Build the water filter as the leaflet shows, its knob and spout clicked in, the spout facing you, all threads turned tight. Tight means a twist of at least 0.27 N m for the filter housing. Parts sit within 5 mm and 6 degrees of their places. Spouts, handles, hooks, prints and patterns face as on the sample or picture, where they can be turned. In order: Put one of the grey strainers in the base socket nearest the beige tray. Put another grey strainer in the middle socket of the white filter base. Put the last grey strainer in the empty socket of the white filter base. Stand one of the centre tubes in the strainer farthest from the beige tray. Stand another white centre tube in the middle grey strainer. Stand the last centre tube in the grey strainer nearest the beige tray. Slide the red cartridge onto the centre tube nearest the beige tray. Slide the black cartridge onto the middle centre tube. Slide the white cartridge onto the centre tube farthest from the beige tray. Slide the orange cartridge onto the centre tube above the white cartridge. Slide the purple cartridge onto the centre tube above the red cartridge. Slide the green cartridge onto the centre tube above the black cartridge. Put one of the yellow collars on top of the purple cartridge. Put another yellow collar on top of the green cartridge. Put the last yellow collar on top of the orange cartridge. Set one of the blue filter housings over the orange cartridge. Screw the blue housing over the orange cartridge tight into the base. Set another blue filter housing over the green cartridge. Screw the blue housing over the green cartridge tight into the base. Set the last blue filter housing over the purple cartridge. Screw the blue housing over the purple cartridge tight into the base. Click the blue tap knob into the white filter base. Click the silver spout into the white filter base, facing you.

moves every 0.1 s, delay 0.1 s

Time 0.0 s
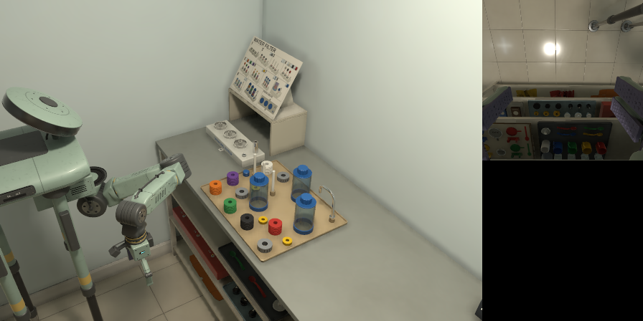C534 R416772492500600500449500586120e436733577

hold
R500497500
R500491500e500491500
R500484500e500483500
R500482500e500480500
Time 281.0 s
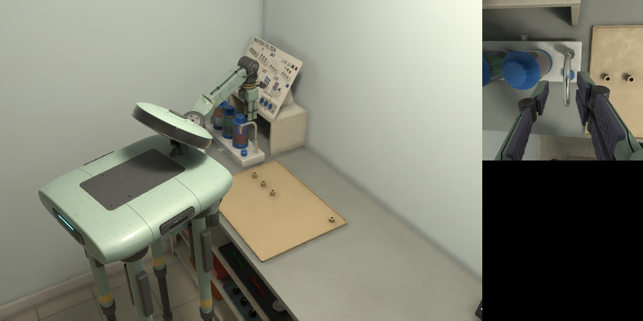C534 R502739693503599513550510414045e443716624

R492500495
hold
hold
hold
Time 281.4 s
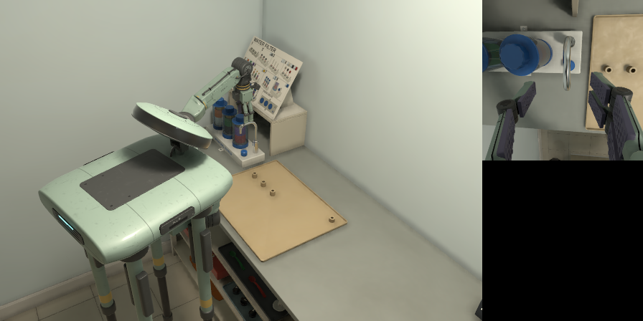C534 R499739691503599513550510414070e440715623

hold
hold
hold
hold
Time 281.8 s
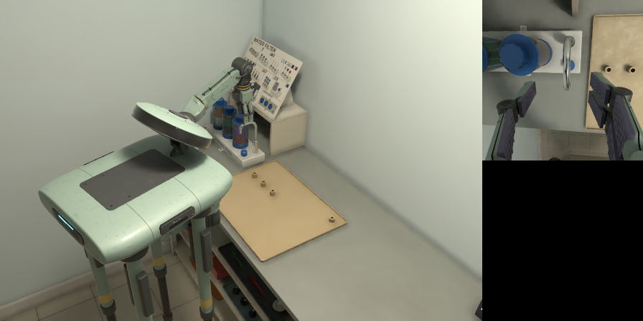C534 R499739691503599513550510414070e440716623

hold
hold
hold
hold
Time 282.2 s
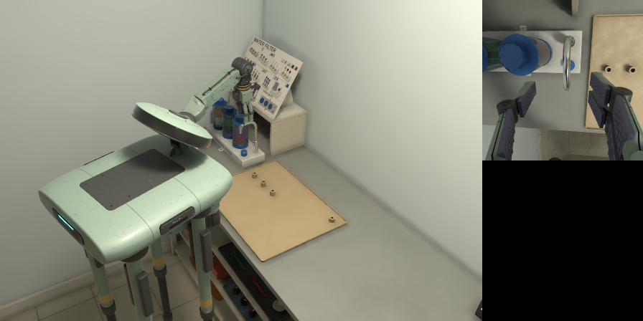C534 R499739691503599513550510414070e440716623

done
